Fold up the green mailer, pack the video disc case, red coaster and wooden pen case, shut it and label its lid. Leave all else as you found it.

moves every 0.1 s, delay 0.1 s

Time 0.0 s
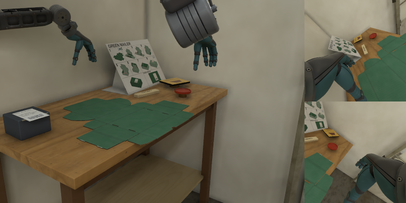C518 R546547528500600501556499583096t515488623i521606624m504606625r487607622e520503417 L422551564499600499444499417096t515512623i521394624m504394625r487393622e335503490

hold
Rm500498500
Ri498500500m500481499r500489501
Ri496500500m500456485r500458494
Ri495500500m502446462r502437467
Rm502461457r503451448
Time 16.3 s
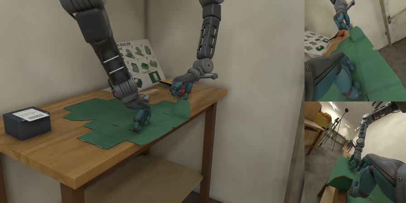C518 R523587537465588467436452440017t518527602i516574608m506544574r490540566e567478610 L490606503500600500459500409024t516480606i517427607m506456574r490460566e455486432

R490510472501506498500t502494503
R491515473503506497500t500495502 Lt503501502i498489505
R492521480503506496500t499496501 L499508500
R494524486503505496500t498497501
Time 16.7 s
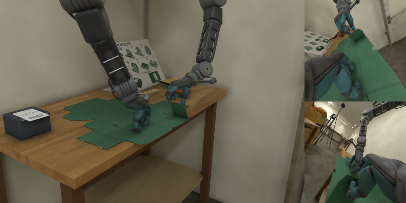C518 R519591526464588471431453444024t520520606i516574608m506544574r490540566e567483599 L490606503500600500459501409024t516480606i517426607m506456574r490460566e455487432

R496522492503503496500 L499508500t503502502
R498519496503502497500t500499501
R499510502502501498500 Li498489505
R499499506 Lt504502502
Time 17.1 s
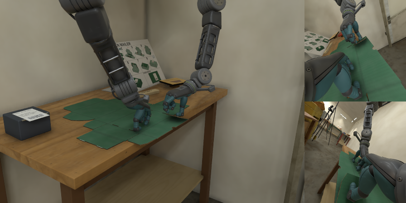C518 R517599522467591476426459447026t518518607i516574608m506544574r490540566e563487590 L490606503500600500459501409024t516480606i517426607m506456574r490460566e455487432

R498487511t500501500 Lt504503502
R498477516 Li497488505
R498471525501500499500t499501499
R497470535501499498500
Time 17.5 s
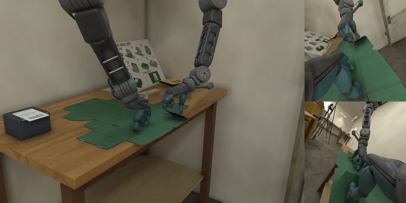C518 R516595525468592477426460446026t519518607i516574608m506544574r490540566e566484594 L490606503500600500458501409024t517480606i517426607m506456574r490460566e455487432

R497475545502498497500t498500500
R500483554503497496500t498500500
R506492558504496494500 Li497488505
R512501559505495493500
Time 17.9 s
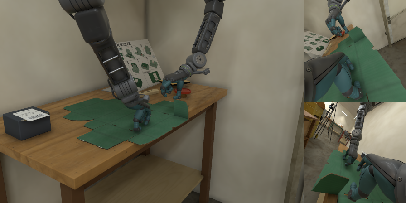C518 R515585542472594478425465443025t517519606i516574608m506544574r490540566e572474609 L490606503501600501459501409024t517481606i516426607m506456574r490460566e455487432

R516509558505495493500
R519516556506494493500
R518522553506494494500 Li497487505
R516527546506494495500 Lt502503502
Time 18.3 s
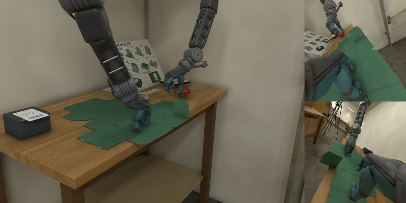C518 R521588565483597484427476436025t516519606i516574608m506544574r490540566e568468625 L490606503501600501459501409024t518481606i516426607m506456574r490460566e455486432

R512529535505495496500
R508528522504497497500
R504524511 Lt502503501
R502520504
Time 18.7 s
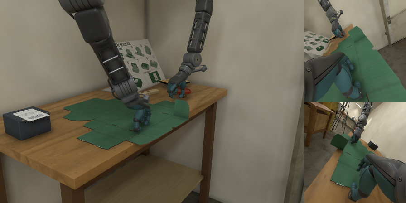C518 R526599580490599489430485430025t516519606i516574608m506544574r490540566e562471628 L490606503501600501459501409025t518481606i516426607m506456574r490460566e455486432

R501515502
R501510501
R500505501
hold
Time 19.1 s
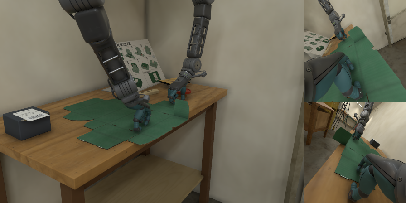C518 R527605581490599490430486430024t516520606i516574608m506544574r490540566e560475625 L490606503501600501459501409025t518481606i516426607m506456574r490460566e455486432

R499504501t501499501 Lt503503501i497486505
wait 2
R499502500t501498502 Lt503502501
R498501499
R498501498 L499509500
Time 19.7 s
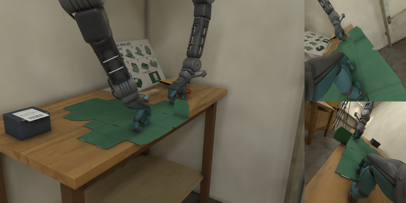C518 R527606581491599491430487429024t516520606i516574608m506544574r490540566e560475625 L490606503501600501459501409025t518481606i516426607m506456574r490460566e455486432

R497500496t501498502
R495500494
R494501492
R494501493
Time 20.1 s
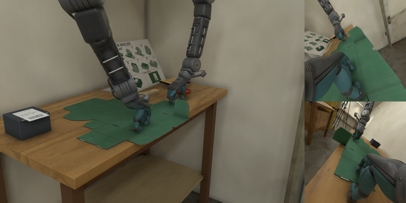C518 R526605579491599491430487429026t516518607i516574608m506544574r490540566e560475625 L490606503501600501458501409025t518481606i516426607m506456574r490460566e454487432

R495501493
R496500494498500501500
R496498494497500503500t500501500 Lt503501501
R496495495496500504500t501503499e496501503
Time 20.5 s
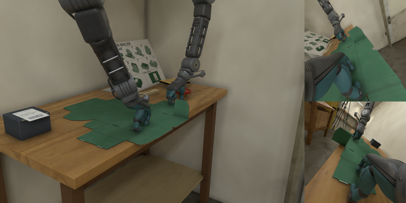C518 R525605578491599491431487429027t516517608i516574608m506544574r490540566e560476625 L490606503501600501458501409025t518482606i516426607m506456574r490460566e454486432

R496491495494500506500 Li497485505
R495487495493500507500t502505497
R495484493492500508500t501506497
R494481491491501508500t502506497
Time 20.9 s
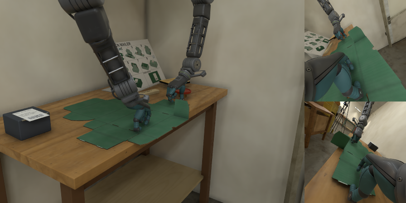C518 R525602578485598485432479430029t517515608i516574608m506544574r490540566e559475627 L490606503501600501458501409025t518481606i516425607m506456574r490460566e454486432

R492479488490501509500t502507496
R490477485490501510500
R487477481489501510500t502506497
R484478477490501509500
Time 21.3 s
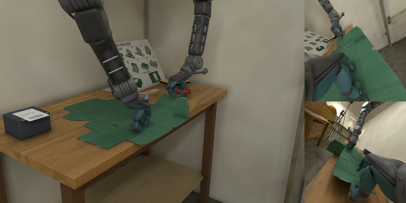C518 R524594576475593474435464433025t517519606i516574608m506544574r490540566e560472629 L490606503501600501458501409025t518481606i516426607m506456574r490460566e454486432

R483481475492500508500t502502499 Lt503500501
R483486475495500506500t502499501 L499507500
R485490478t502498502 L499505500
R488492483500500500500t502497502 L499498500
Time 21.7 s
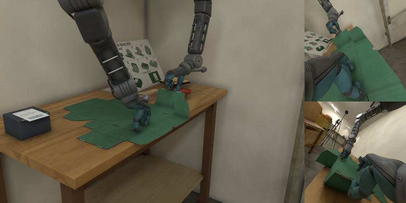C518 R518586568466587465439451437020t518524603i516574608m506544574r490540566e561472629 L490606503501600501458501409025t519481606i516425607m506456574r490460566e454487432

R492492487502500497500t501497502 L498491498500499501500
R494490487504501492500t500497501 L496484489504498500500t497500500i498491503
R493491481505502487500t499498501 L494480475508496499500t496500499i501506498
R490498468505502482500t498499501 L490483458510495498500i502513496
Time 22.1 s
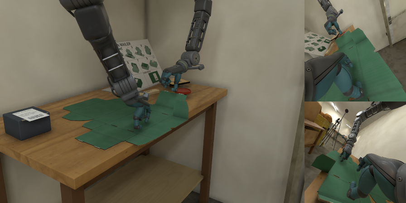C518 R515582562470590468437456436024t520520606i516574608m506544574r490540566e562470629 L489602501501600503460503409032t520481607i514411613m506456574r490460566e454484429

R488508459506502479500t497500501 L488489449510496498500i502512496
R488520451510501481500t498500500 L484498447506501498500
R489529450514499486500 L486507452501504497500
R494536458517496493500 L489515467499505498500
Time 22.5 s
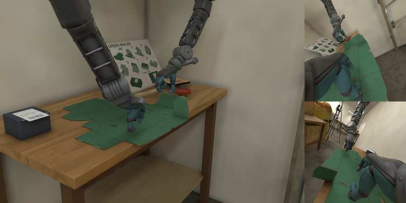C518 R511585547493597477427480435025t517519607i516574608m506544574r490540566e563474622 L485597483503599515463515408026t517481606i516425608m506456574r490460566e443476420

R496537469517495498500 L494519480498504499500
R500533482512496500500 L498519493
R500527491506498500500 L500517499
R499521499503499500500 L501513501
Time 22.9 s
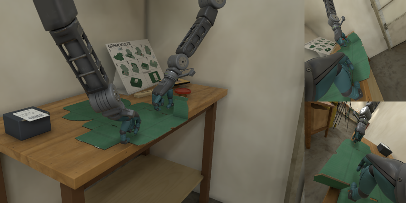C518 R509599534500600498430498429025t517519606i516574608m506544574r490540566e566484597 L481604473505599513459514410025t517481606i516425608m506456574r490460566e437479423

R499516500 L500509501
R500512501 Lt501500501
R501508502
R502506502 Lt502502502
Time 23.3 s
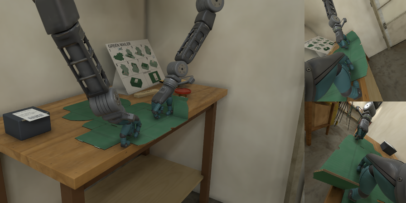C518 R509606533500600500430500428024t516519606i517574606m506544574r490540566e562487593 L482606473505599512459513410023t515479605i516425608m506456574r490460566e437480424

hold
Ri499501502 Lt502503502
Rt500499501
Ri499502503
R502507503 L499505503t502503502
R502508503 L498504504t502504503
Ri499502503 L498502506502501499500
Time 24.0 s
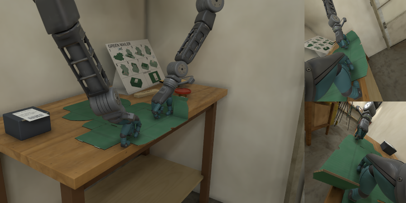C518 R509606533500600500430500429024t516519606i517574606m506544574r490540566e562487593 L482606473505599511459512410024t516480606i516425608m506456574r490460566e438480424

R502509503 L499501508
R502510503i499503504 L500501509
L503501511
L504502510t500500501
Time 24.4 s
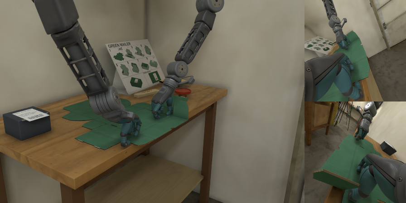C518 R509606533500600500430500429024t516520606i517574606m506544574r490540566e562487593 L482605475505599512458513410027t518483607i516425608m506456574r490460566e437480424

Rt500499502 L504502509
Ri499504505 L504500509502500499500t500498500
L504498509504500498500
Ri499505505 L503495509507500497500t500496499
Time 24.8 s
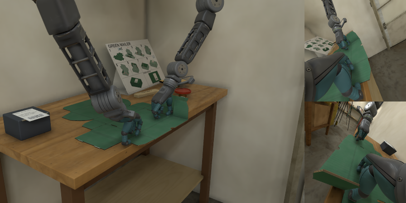C518 R509606533500600500430500429024t516519606i517573606m506544574r490540566e562487593 L483605476505599511458512410029t517485608i516425608m506456574r490460566e437480424

L503492509509499496500t501494498
L504487509510499495500
Ri498506505 L505482510511498495500t500492497e491499500
L507478512513498494500t501491496
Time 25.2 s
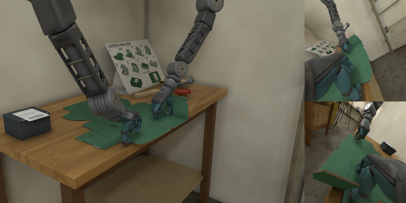C518 R509606533500600499430499429024t516519606i517573607m506544574r490540566e562487594 L483603476509598520458522412030t518486609i516425608m506456574r490460566e434480425

Ri498507505 L509477516515498493500t501490495
L512476520515498493500t502490495
Ri498508505 L516477525514497494500t502492497
L519482530511496495500t502495498
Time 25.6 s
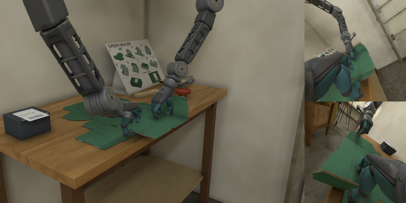C518 R508606533500600499430499429024t516519606i517573607m506544574r490540566e563487594 L484593478516592535461539416024t518480605i516425608m506456574r490460566e430479424

Ri498509506 L518489530507496497500t502500500
L518496526504496498500t502503502
Rt501499502 L520502523501495500500t501506503
Ri498509506 L523508521498495501500t500505503
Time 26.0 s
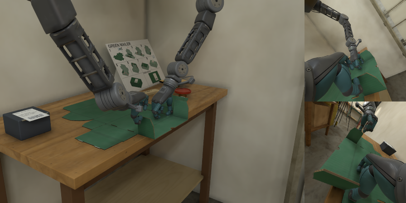C518 R509606533499600499430499429024t516520606i517574607m506544574r490540566e562488594 L491587489518587545468549419019t520475603i516425608m506456574r490460566e434480424

L521516518496494501500t499504502
Ri498510506 L515521516495494501500t499503502
Rt502499502 L511523511495495502500t499502501
L506522507495497502500t499502501
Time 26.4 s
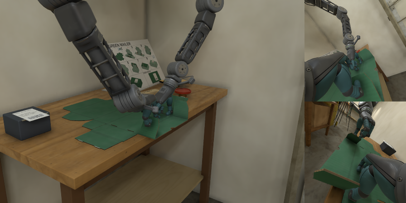C518 R509606533499600499430499429024t516520606i516574607m506544574r490540566e562488594 L499593497514589543474545415024t519480606i516425608m506456574r490460566e445485429

L503520503496498501500
Ri498510506 L498511501497499501500t499501501
Ri498511506 L494499499
Rt503498502 L489486497
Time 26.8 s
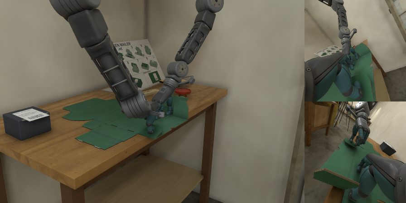C518 R509605533499600499430498428024t516520606i516574607m506544574r490540566e562488594 L501600499511592538476540412026t518482607i516425608m506456574r490460566e450489434

L484476496
L476472494
L466471491499501501500t499499499
Ri498512505 L457476487496502501500
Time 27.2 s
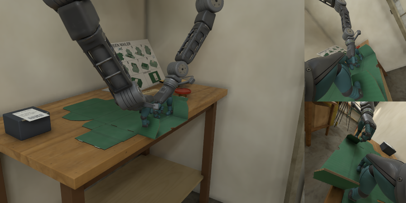C518 R509605533499600499430498428024t517520606i517574607m506544574r490540566e562488594 L495592497511592538475539411026t518482607i516425608m506456574r490460566e445483426

L451482481493503502500
Rt504497501 L448492476489504503500
L449501470487505505500
L451509467487505505500
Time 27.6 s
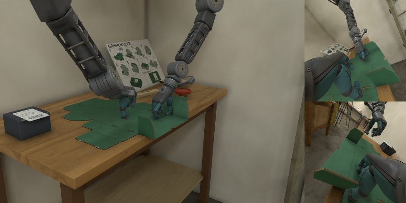C518 R509606533499600499430498428024t517520606i517574607m506544574r490540566e562488594 L476585490510595528471530409025t517481606i516425608m506456574r490460566e431472418

R502511502t503497502i497512506 L454516464489505504500
L458522465492506503500
L463528469497506501500
Ri497513506 L472529476500505500500
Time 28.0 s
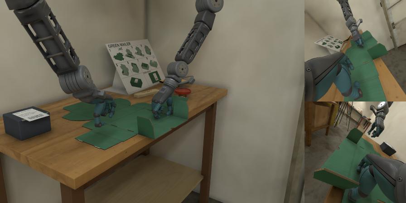C518 R509606533499600499430498428024t517520606i516574607m506544574r490540566e562488594 L458591476505599513462514408025t517481606i516425608m506456574r490460566e419467417

L482528485
L492524492500502500500
Rt503497502 L497520497
L499515498
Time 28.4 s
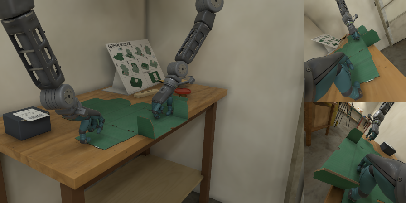C518 R509606533499600499430498428024t517520606i516574607m506544574r490540566e562488594 L450602469506599513458514410025t517481606i516425608m506456574r490460566e415473423

L500510499
Rt503496502i497514505 L499506499
hold
Lt501502501
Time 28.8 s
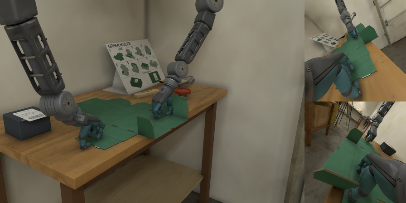C518 R509606533499600499430499428024t517519606i516574607m506544574r490540566e562487594 L449606468506599512458514411023t516479605i516425608m506456574r490460566e416476426

hold
Lt501503502
L500504501
L500503501
L500502502t501503502
R502510502i497515505 L501501503t501503502
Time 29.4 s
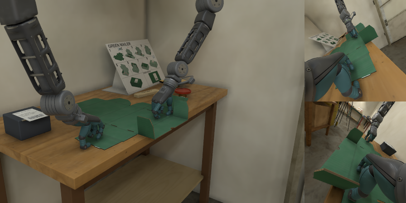C518 R509606533499600499430499428024t517520606i516574607m506544574r490540566e562487594 L449606468506599512457513410024t516480606i516425608m506456574r490460566e416476425

L503500505
L505500507
L506501508
L505501508
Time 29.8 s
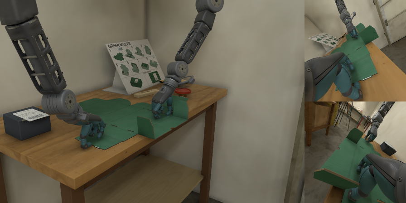C518 R509605533499600499430499428024t517520606i516574607m506544574r490540566e562487594 L450605470506599512457513410026t517482607i516425608m506456574r490460566e416476425

Rt503495501 L505501508
L505499508503499499500t500499500
L505497508504499498500t500498500
Rt504496501 L505495507506500497500t501496499e497502503
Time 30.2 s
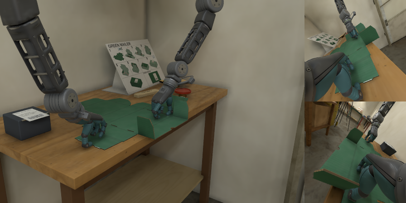C518 R509605533499600499430499428025t517519606i516574607m506544574r490540566e562487594 L451605471505599512457513410028t516484608i516425608m506456574r490460566e417476425

Rt503496501 L505491507508500496500e495500503
L505487507509500496500t502493497
Rt504496501 L507483509510499495500
L508480511512499494500t502491496
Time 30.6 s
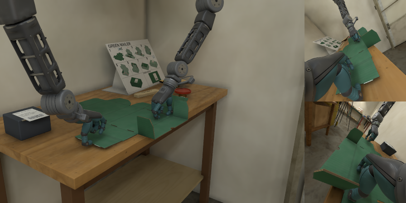C518 R509605533499600499430499428025t517519607i516575607m506544574r490540566e562487594 L451602471509598519458521412030t516486609i516425608m506456574r490460566e415475426

L510478513513499493500t502491496
R503510503t504497501 L513477517513499493500t502491496
Rt504498500 L516477521513499493500t502492497
L518479525512499494500t503494497
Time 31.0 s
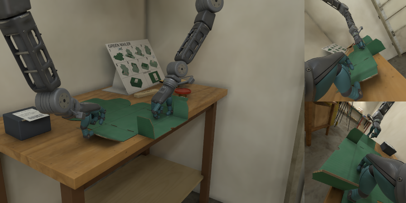C518 R508605533499600499430499428027t517518607i516575607m506544574r490540566e562487594 L452594473516593533460536416025t517481606i516425608m506456574r490460566e413473424

L519483526510499495500
R503508503t500499501i498507504 L517487524506500497500t503501501
R502506503t498503500i500497501m500500499r500500499 L515491520503500499500t503503502
R501500503t498508498i501491498m500500497r500500497 L509492515500500500500t502503502
